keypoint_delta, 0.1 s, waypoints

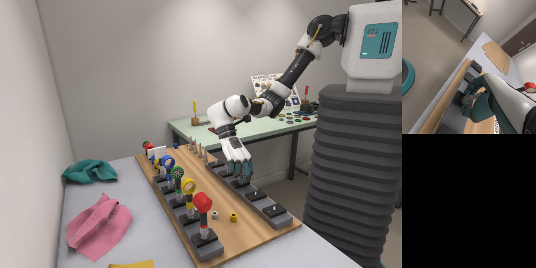R 115 397 674, -1 100 1, 45 1 -89, 26, tips 15 27 124, 24 67 126, 6 67 125, -10 40 66, -22 39 60. Base. Camera 459, -1 34 94, 100 4 0

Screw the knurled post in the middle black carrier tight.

R499499499488500479519499521t499499500i500500500m500500500r500500500l500500500 B500500500
